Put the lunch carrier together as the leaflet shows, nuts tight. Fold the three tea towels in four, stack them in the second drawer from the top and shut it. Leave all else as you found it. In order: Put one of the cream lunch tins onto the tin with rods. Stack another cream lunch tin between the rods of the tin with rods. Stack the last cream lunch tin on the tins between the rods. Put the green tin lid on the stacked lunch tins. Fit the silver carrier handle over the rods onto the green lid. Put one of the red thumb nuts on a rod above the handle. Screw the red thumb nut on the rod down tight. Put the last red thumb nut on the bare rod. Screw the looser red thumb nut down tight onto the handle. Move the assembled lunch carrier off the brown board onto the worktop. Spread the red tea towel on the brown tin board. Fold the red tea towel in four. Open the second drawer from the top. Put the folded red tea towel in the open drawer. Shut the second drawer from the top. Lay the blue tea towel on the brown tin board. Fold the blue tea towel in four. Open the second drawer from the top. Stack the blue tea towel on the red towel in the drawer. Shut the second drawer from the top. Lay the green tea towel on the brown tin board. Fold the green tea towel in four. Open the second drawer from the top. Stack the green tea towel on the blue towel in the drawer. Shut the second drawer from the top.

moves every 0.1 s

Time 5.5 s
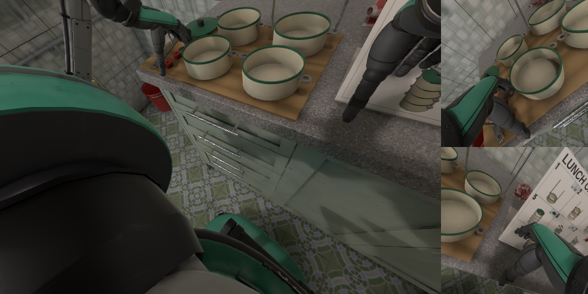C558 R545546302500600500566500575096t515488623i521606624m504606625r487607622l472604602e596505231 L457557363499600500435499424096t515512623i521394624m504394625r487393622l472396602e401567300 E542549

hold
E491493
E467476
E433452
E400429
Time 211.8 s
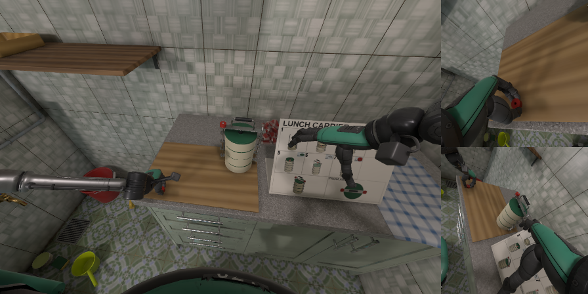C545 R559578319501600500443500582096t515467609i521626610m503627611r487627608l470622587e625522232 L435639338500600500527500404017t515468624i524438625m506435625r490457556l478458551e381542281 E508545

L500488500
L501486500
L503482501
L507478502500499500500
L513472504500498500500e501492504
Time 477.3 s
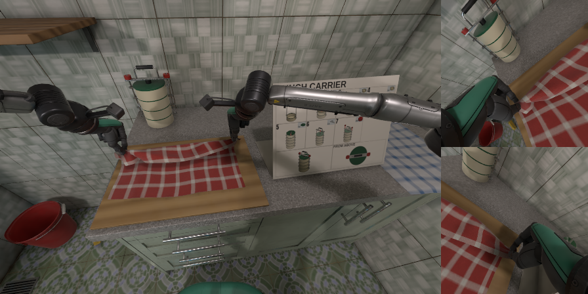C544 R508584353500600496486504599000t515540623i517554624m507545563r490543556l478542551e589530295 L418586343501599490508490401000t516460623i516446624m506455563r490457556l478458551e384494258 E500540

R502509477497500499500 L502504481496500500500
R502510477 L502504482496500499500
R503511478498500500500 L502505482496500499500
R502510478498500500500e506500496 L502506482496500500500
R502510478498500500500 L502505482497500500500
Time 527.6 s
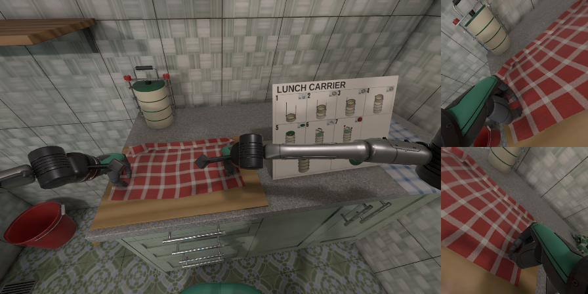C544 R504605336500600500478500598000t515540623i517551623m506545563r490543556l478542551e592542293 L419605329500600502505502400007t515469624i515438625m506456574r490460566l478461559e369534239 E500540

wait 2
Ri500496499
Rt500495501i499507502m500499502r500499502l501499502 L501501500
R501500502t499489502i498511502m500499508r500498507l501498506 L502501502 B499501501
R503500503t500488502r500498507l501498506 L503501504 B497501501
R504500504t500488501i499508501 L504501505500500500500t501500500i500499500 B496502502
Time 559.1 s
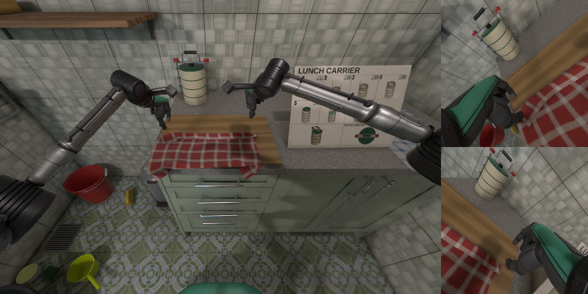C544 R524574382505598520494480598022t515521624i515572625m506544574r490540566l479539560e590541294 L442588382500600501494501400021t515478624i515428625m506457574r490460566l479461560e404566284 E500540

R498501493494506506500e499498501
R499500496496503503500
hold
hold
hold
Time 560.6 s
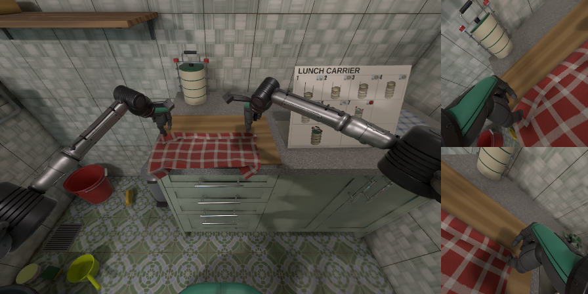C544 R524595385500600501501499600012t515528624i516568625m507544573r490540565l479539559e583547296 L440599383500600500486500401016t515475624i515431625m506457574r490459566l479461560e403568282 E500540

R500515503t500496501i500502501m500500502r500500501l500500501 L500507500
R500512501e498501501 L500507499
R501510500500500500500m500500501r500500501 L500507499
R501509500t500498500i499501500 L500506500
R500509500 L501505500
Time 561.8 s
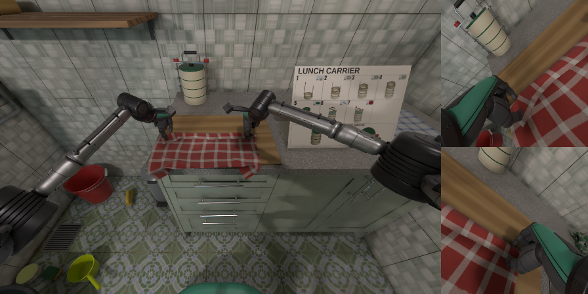C544 R525604386500600500501500600016t515525624i515569625m506543574r490540566l478539559e581550297 L440604383500600501486501401016t515475624i515431625m506457574r490460566l478461559e404570282 E500540

Rt501510498i502491498m500500498r500500498l501500499 Lt501491498i501508498m500500498r500500498l501500499
Rt500502500i500499500m499500500r499500500l501500500 Lt500500501i499500500m500499500r499500500l501500500
Rt501506499i501494499m500500499r500500499l500500499 Lt500494499i500506499m500500499r500500499l500500499
Rt501510497i501490497m500500497r500500497l500500498 Lt499503501i499497501m500500501r500500501l500500501
Rt501515496i502485496l501500497 Lt500497499i500503499l500501500
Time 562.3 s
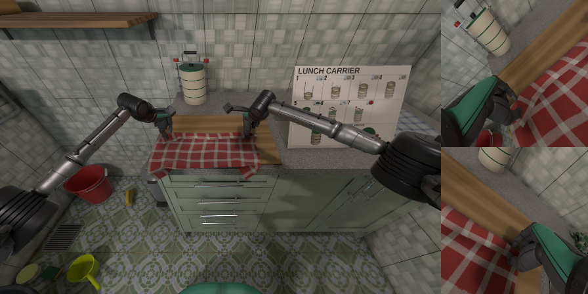C544 R525604386500600500501500600003t516534623i516560624m506543572r490540565l479539558e581550297 L440604383500600501486501401008t515470624i516437625m506457573r490460565l479461559e404570282 E500540

Rt501514496i502487496m500500497r500500497 Lt500501501i500499501l500500501
Rt500508498i501492498m500500497r500500497l501501497 Lt500497499i500503499
Rt500505499i500494499m500500497 Lt501490498i502510498m500500497r500500497l500499498
Rm500500497r500500497l500500498 Lt500499500i500500501m500500501r500501500l501500500
Rm500500497r500501497l500500498 Li500498501m500500501r500500501
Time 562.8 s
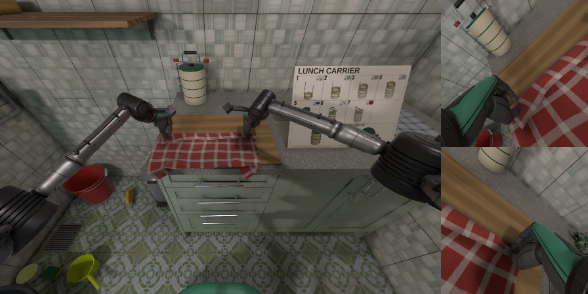C544 R525604386500600501501499600000t516540622i516555623m506543567r490540560l479540554e581550297 L440604383500600501486501401000t516464623i517442624m506457572r490460564l479460558e404570282 E500540

Rt500503500i500496499m500500497l500500498 Lt500496499i500503499m499500500r500499500l501500500
Rt500501500i500499500m500500497r500501498l500501498 Lt500502501i500501500m500500501r500500501l500500501
Rt500499500i500500501m500501498r499501499l500501499 Lt500494499i500508498m500500499r500500499l500500499
Rt500499501i500501501m500501501r499501500l500501500 Lt501490497i502512496m500500497r500500497l500500497
Rt500501500i500499500m500500503r500500502l500500502 Lt500501500i500499500m500500501r499500500l500501500
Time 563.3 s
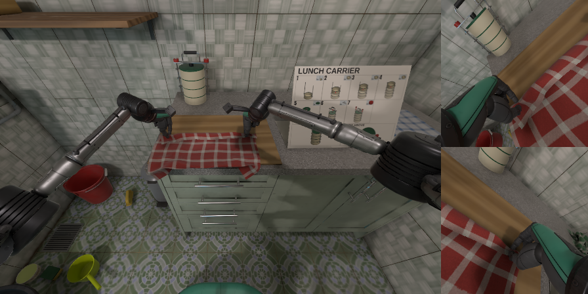C544 R525604386500600500501500600000t516539623i516556625m506544564r490542557l478541552e581550297 L440604383500600501486501401000t516462623i517446623m506457573r490460565l479461558e404570282 E500540

Rt500507498i501493497 Lt500496499i500502500m500500499r500500499l500500499
Rt501515495i502485494m500500501r500500501l500500501 Lt500490497i501508497m500500498r500499498l500499498
Rt502516494i503484493m500501498r500501498l500501499 Lt501485495i502514495r500500497l501500497
Rl500501498 Lt501486495m500500497r500500497l501499498
Rm500501497 Li503514495m500500497r500500497l501499498
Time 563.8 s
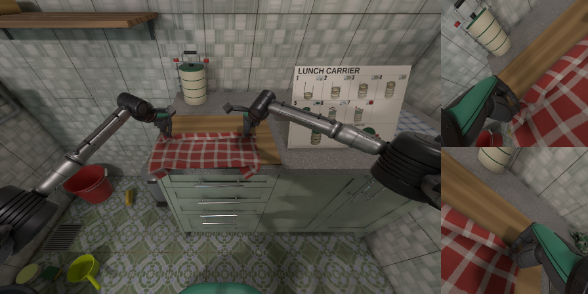C544 R525604386500600500501500600000t516541623i516555624m506545565r490542558l478541553e581550297 L440603383500600501486501401000t516460622i516445624m506457570r490460562l479461556e404570282 E500540

Rr500501498 Lt501486495m500500497l500500498
Rl500500499 Lm500500497r500500497l500500498
Lt500485494i501515493m500500497r500499497l500500498
Lm500500497l500499498
Lm500500497
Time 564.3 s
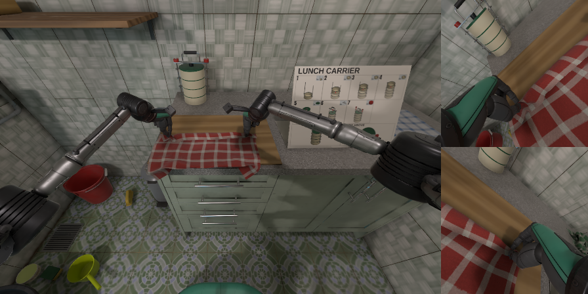C544 R525604386500600500501500600000t516541623i517555624m506545563r490543556l478541551e581550297 L440603383500600501486501401000t516460623i516446624m506456565r490459558l479460552e404570282 E500540

Lt501485494m500499498r499499499l500499499
Lr499499499l500499499
Lm500499499
Lr500499499
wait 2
R500498499 L500499499
R500496499 L500497499
R500493498 L499493498
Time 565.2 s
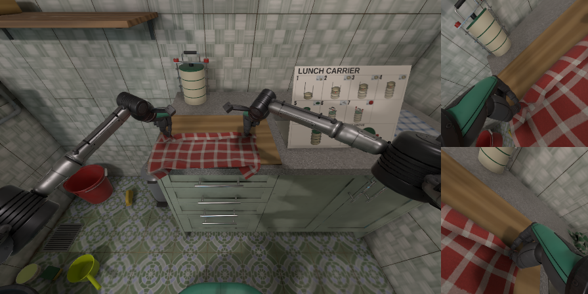C544 R525603386500600500501500600000t516541623i517555624m506545563r490543556l478541551e581550297 L440603383500600500486500401000t516460623i516446624m506455563r490457556l478458551e404570282 E500540

R499490497 L499489497
R499486496 L500486496
R500484496 L500484496
R500486496 L499485496
R500488497 L499488497
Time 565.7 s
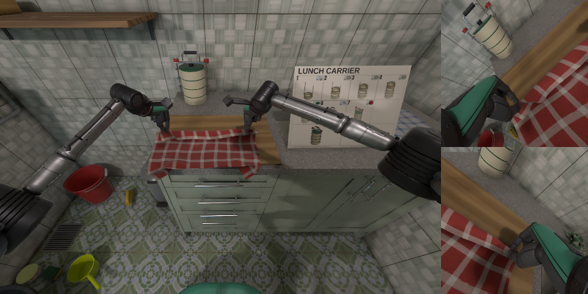C544 R524596384500600501501499600000t516541623i517555624m506545563r490543556l478541551e583548296 L440596381500600501486501401000t516460623i516446624m506455563r490457556l478458551e402568282 E500540

R500491498 L500492498
R499494499 L500495499
R500498499 L500497499
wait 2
L500500500
R500499500
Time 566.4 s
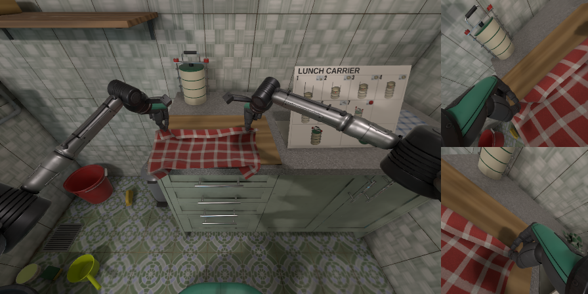C544 R524594383500600501501499600000t516541623i517555624m506545563r490543556l478541551e583547296 L440594380500600501486501401000t516460623i516446624m506455563r490457556l478458551e402567282 E500540

R500497499 L500497499
R500493497 L500493497
R501486493 L500487494501500500500
R502480490501500500500 L501482492501499500500
R502475488 L501477490501499500500
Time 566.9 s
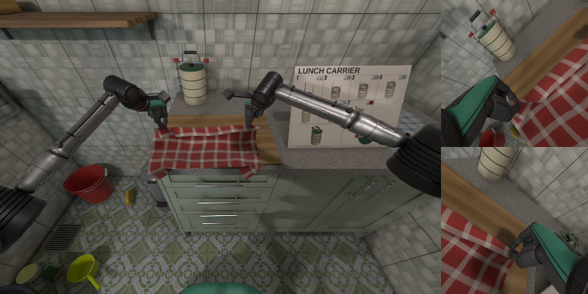C544 R525589381500600501501499600000t516541623i517555624m506545563r490543556l478541551e586545295 L440589378500600501487502401000t516460623i516446624m506455563r490457556l478458551e400567281 E500540

R502472487501500500500e510487497 L501473488501499500500
R502471487 L501471487
R502471487501500500500 L501471488501499500500
R502471487 L501472488
R503470487501499499500 L501472488501499500500e494489501
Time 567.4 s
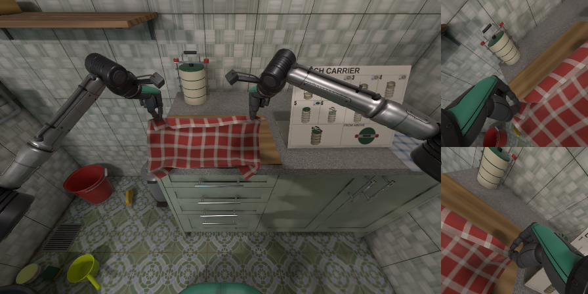C544 R526575375500600503501497600000t516541623i517555624m506545563r490543556l478541551e591539293 L440575373500600504488504401000t516460623i516446624m506455563r490457556l478458551e397563281 E500540

R503471486 L501472488
R502471486501500500500 L501472488500499500500
R502471486 L501472488501498500500
R502470487501500500500 L501472488
R502472486e505487497 L501472486501499500500
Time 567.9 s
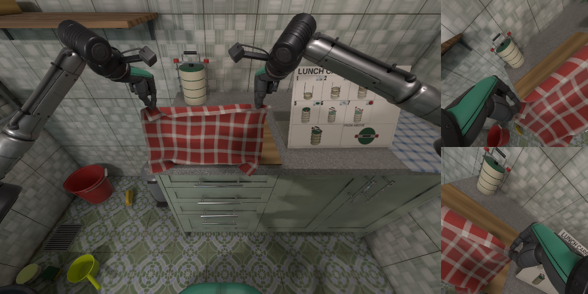C544 R527558367500600506500494600000t516541623i517555624m506545563r490543556l478541551e594534292 L441559366500600506491506401000t516460623i516446624m506455563r490457556l478458551e395558282 E500540

R502473484501500500500e506487496 L501474484501499500500
R502475480501500500500e507490495 L501477480501498500500
R502478476501500500500e509492493 L501481477501499500500
R502484473501500500500 L501487473
R501491470501500500500 L500493471501499500500
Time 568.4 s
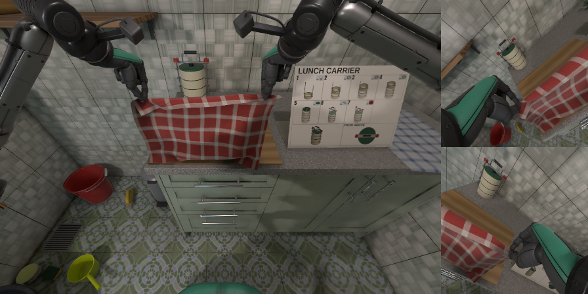C544 R528546355500600508500492600000t516541623i517555624m506545563r490543556l478541551e599529288 L442548355500600508493508401000t516460623i516446624m506455563r490457556l478458551e392555281 E500540

R500498469 L500500469
R500503469501500500500 L499504470
R500507469 L499508470500500500500
R500511472 L500511473
R500517483 L500517484500500500500
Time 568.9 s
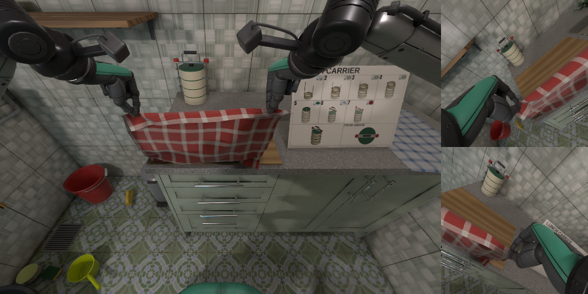C544 R528548339500599510501490599000t516541623i517555624m506545563r490543556l478541551e605530283 L442550339500599510494510401000t516460623i516446624m506455563r490457556l478458551e386557271 E500540

R500523497 L500522498
R500526510e502507498 L500525511499500500500
R500526518499500500500 L501524519
R501524522499500500500 L501523521499500499500
R500524521499500500500 L501522520499500499500
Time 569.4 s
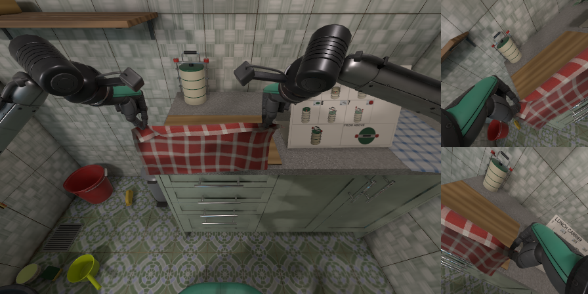C544 R528561344500600509501491600000t516541623i517555624m506545563r490543556l478541551e605535282 L442563344501600509494509401000t516460623i516446624m506455563r490457556l478458551e385562268 E500540

R500523520499500500500 L500522519499500500500
R500523520499500500500 L500523519
R500524521 L500523520499499500500
R500524521499500500500 L501522520
R500523522 L501521521499500500500
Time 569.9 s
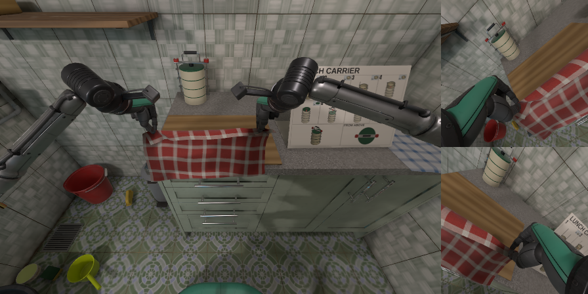C544 R528574355500600506500494600000t516541623i517555624m506545563r490543556l478541551e602540285 L442575355501600506495506400000t516460623i516446624m506455563r490457556l478458551e389566270 E500540

R500522522 L500521522
R500520523500500500500 L500519523
R500519524499500500500e491503507 L501518523500500500500
R500518526 L500517525499500500500
R501516527499500501500 L500515526
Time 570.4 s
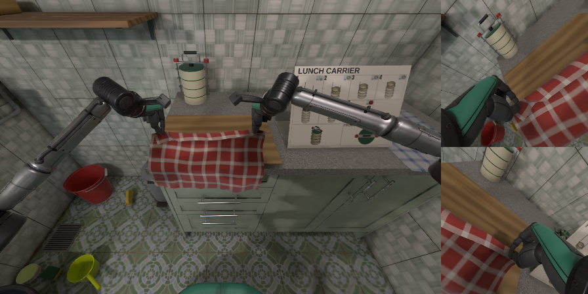C544 R528585368501600504500496600000t516541623i517555624m506545563r490543556l478541551e596543289 L442586367501600504494504400000t516460623i516446624m506455563r490457556l478458551e396569275 E500540

R500516527 L501514527
R500514528500500500500 L501513528500500501500
R500513528500500500500 L500512528499500501500
R500513529499500500500 L500512527
R500513529 L501512527499499500500
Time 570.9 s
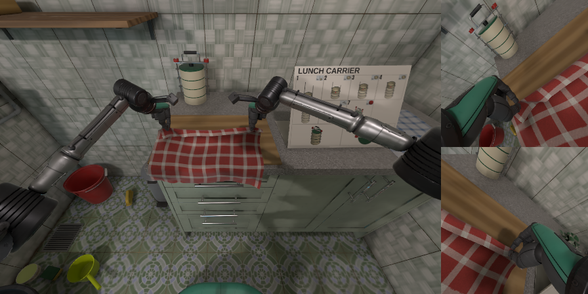C544 R528593383500600502500498600000t516541623i517555624m506545563r490543556l478541551e586546295 L442593382500600502494502400000t516460623i516446624m506455563r490457556l478458551e405568283 E500540

R500512528500500500500 L501512527
R500511525500500500500 L500510525500500500500
R500510521 L500508521500500500500
R500507515500500500500 L500505514
R500504509 L500503508
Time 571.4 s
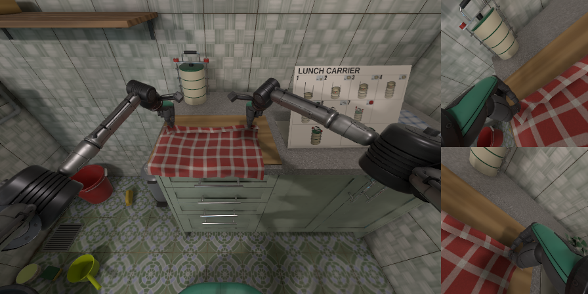C544 R528599396500600500500500600000t516541623i517555624m506545563r490543556l478541551e575548299 L442599394500600500494500400000t516460623i516446624m506455563r490457556l478458551e414565290 E500540

hold
hold
hold
hold
L500500500
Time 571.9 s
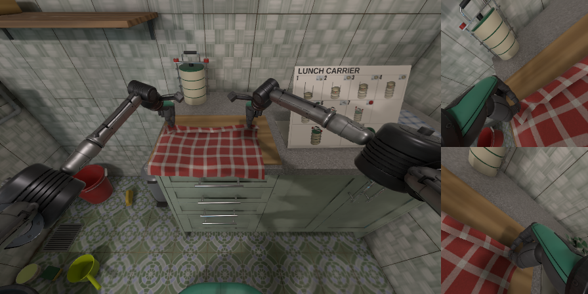C544 R528600397500600500500500600000t516541623i517555624m506545563r490543556l478541551e574548300 L442599395500600500494500400000t516460623i516446624m506455563r490457556l478458551e414565291 E500540

hold
hold
hold
hold
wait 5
R500500501 L500500500
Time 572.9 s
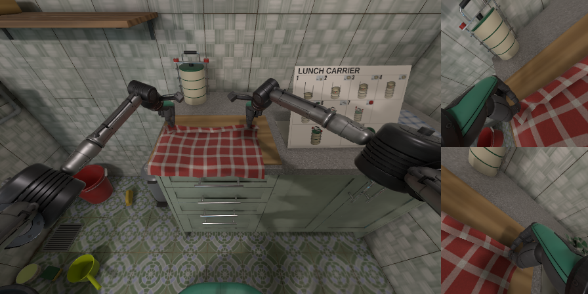C544 R528600397500600500500500600000t516541623i517555624m506545563r490543556l478541551e574548300 L442599395500600500495500400000t516460623i516446624m506455563r490457556l478458551e414565291 E500540

R500500503 L500501501
R500501505 L500501502
R500502506 L500502503
R500502507 L500502503
R500502507 L500502503
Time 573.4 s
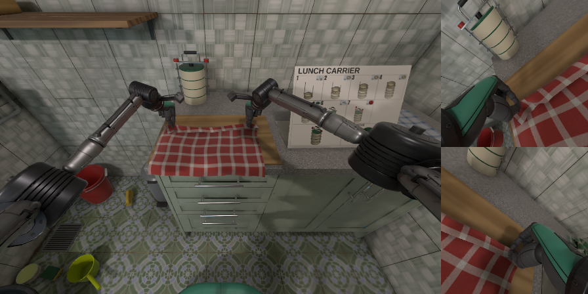C544 R528601399500600500500500600000t516541623i517555624m506545563r490543556l478541551e571548301 L442600396500600500494500400000t516460623i516446624m506455563r490457556l478458551e415565292 E500540

R500501505 L500501502
R499500503 Li503515494
Rt501508497i501491496m500500502r500499502l501500501 Lt500492497i501508497m500500502r500501502l500501501
Rt500494500i499503499m500499504r500499503l501499503 Lt499505500i499496500m500500504r500501504l501502505
R501500500t499485502i498512501m500499509r500498508l501498507 L500500500t498514501i498487501m500501509r500501506
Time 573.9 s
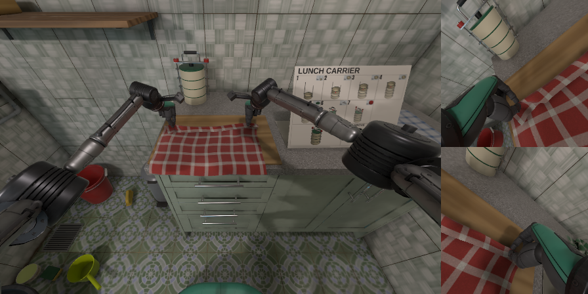C544 R528601401500600500500500600000t516541623i517556624m507545565r490542557l478541552e569548301 L442601396500600500494500400000t516460623i516445624m506455565r490458558l478459552e416565292 E500540

Rt499483502i498514502m500499505r500499505 Lt499516501i499485501m500501505r500501505l501502507
Ri499511502 Lt499512501i499489501m500500503r500500502
Rt500495500m500500502r500500502l500500502 L500499500t500505501m500500502r500500502
Rl500500502 Lr500500502
Rt500501500r500500502
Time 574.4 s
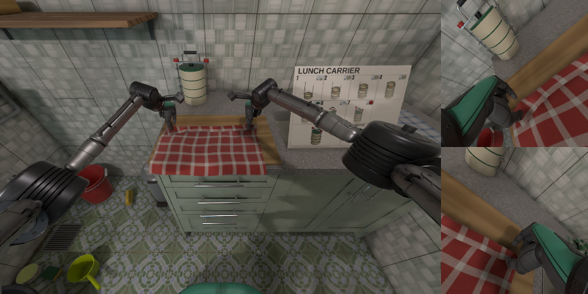C544 R528601401500600500500500600016t515525624i515569626m507544572r490541564l478539559e569548301 L442601397500600500494500400017t515475624i515431625m507456572r490459564l479461559e416565292 E500540

Rm500500502r500500502 Lt500499500m500500502r500500502
hold
Ri500499500r500499501 Lm500500502r500501501
Rm500500501 Lr500501501
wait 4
R500496499501500500500e504495500 L500496499501500500500
R499491499503500500500t500499500 L500491499503499500500t500501500
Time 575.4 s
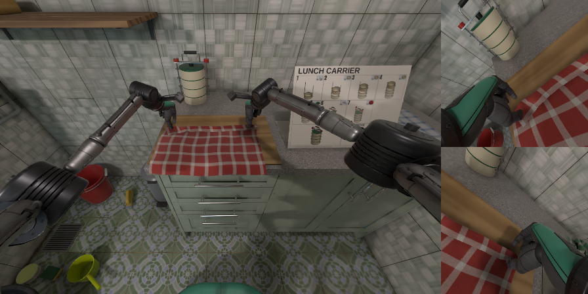C544 R528600401500600501500499600015t515525624i515568626m507544574r490540566l478539560e569547301 L442600396500600501495501400016t515475624i515431625m507456574r490460566l479461559e416565292 E500540

R500483499505500500500 L500484498505498500500
R500477496507500500500i500501500 L500478496507498500500e487500494
R501474488508500500500 L499475488508497499500
R501477479509500500500t500499500 L498476480509497499500i500499500
R501484474511500500500 L497483476510498499500
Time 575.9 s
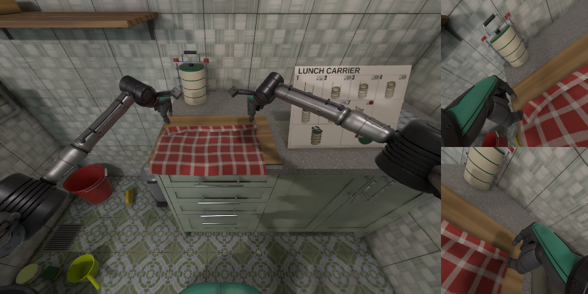C544 R529589395500599517500483599017t515524625i515569626m507544574r490540566l478539560e581545298 L442588391500599516500516401017t515476624i515431625m507456574r490460566l479461559e407567286 E500540

R501493471511500500500 L497492473511499500500t500501500
R501497466511500500500 L496497468512500500500
R501497462511500500500i500501500 L496497464511500499500
R501497460510500500500e527503479 L495496461511500499500
R500497459510500500500e524502480 L495496460511500500500i500499500
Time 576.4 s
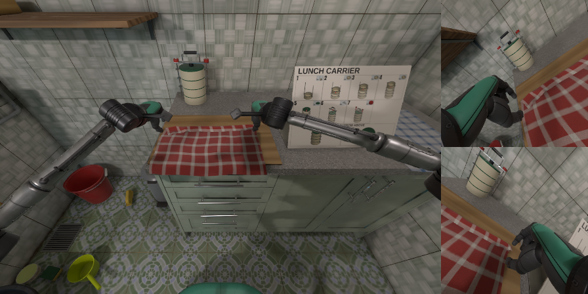C544 R529586377500593537501463593018t515524624i515570626m507544574r490540566l478539560e597548287 L439586374500593538500538407018t515476624i515430625m507456574r490460566l479461559e393573268 E500540

R501497460510500500500t500499500 L495497460510500500500
R501498460510500500500 L496498461510500499500t500501500e475493460
R501497461510500500500 L495497462511500499500
R501498461510500500500i500501500 L495498463511500500500
R501500462511500499500 L495501465512500500500
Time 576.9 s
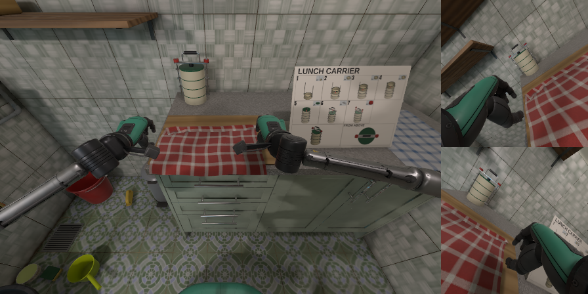C544 R530584356500584555501445584019t514523624i515571626m507544574r490540566l478539560e608551276 L437584354500583556500556417019t515477624i515429625m507456574r490460566l479461559e380569246 E500540

R501502464513500499500t501499500 L496503468513500500500
R501506467514500500500e508508485 L496506471513499499500e494496462
R501509471514500500500 L496509474514499499500e501503462
R501512474514500499500 L496513477514499500500
R500515476513500499500 L496515479514499500500t500501500i499499500
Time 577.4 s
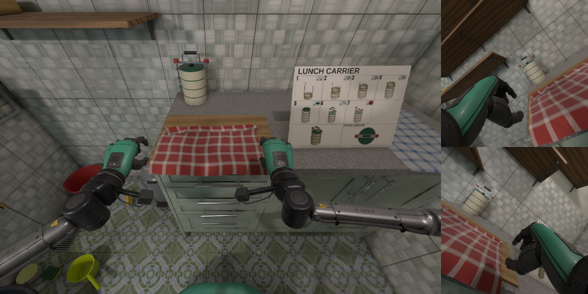C544 R530588340501567574500426567020t515522624i515571626m507544574r490540566l478539560e612556268 L436588340501566575500575434019t515477624i515429625m507456574r490460566l479461559e379569225 E500540

R500518478514500500500 L496518481514499500500e525525457
R501521480514500500500 L496521482514499500500i500499500e529524460
R500524482514500500500 L497524484513499500500e529521467
R500525485514500500500t500499500i500501500 L498526486513499500500e522514480
R499525487514500500500 L500526488513499500500
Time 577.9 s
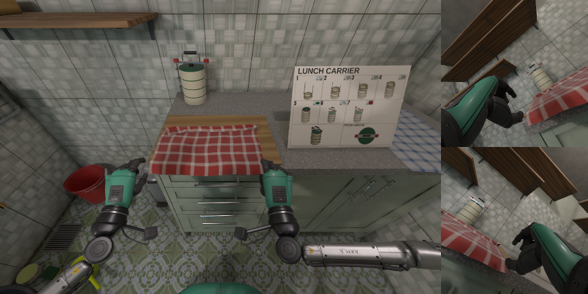C544 R530599331500546589500411546020t515522624i515571626m507544574r490540566l478539560e609566264 L435599331500545589501589455021t515478624i515428625m507456574r490460566l479461559e392580207 E500540

R500524488514500500500 L501524489514500500500
R500524489514500500500 L500523490514500500500
R500523489514500500500 L500522490514500500500
R500521490512500500500 L500519491512500500500
R500517492510500500500 L501516492510500500500
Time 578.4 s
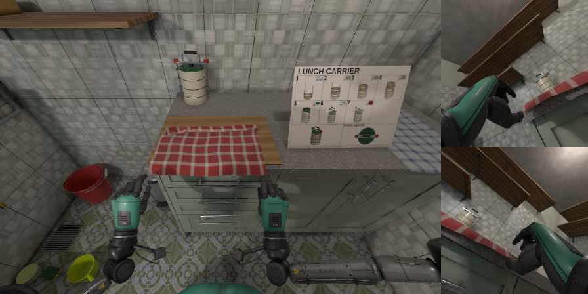C544 R530610325500522597500403522021t515521624i515572626m507544574r490540566l478539560e601576264 L436610326500522598500598478021t515478624i515428625m507456574r490460566l479461559e394584211 E500540

R500511495507501499500 L501511495506500500500
R500507496504501499500 L500507497504500500500
hold
hold
hold
L500500500
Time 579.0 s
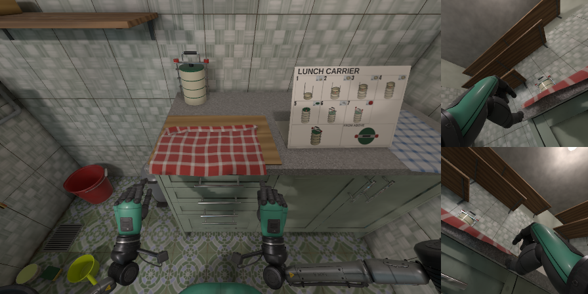C544 R530613324501517599500401517021t515521624i515572626m507544574r490540566l478539560e598580263 L436612325500517599500599483021t515478624i515428625m507456574r490460566l479461559e396586212 E500540

hold
L500501500
hold
L500500501
hold
hold
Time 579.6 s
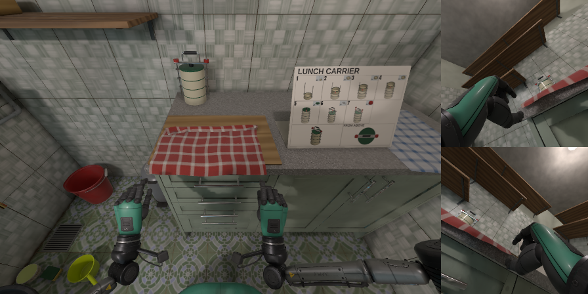C544 R530613324501517599500401517021t515521624i515572626m507544574r490540566l478539560e598580263 L436613325500517599500599483021t515478624i515428625m507456574r490460566l479461559e396586213 E500540

R500500502 L500499502
R501500505501500500500 L500499505
R503500510 L501500510501500500500
R505500515501500500500t500501500i500499500 L502501515502500500500t501499500
R507500519502500500500 L502501519502500500500t501500500
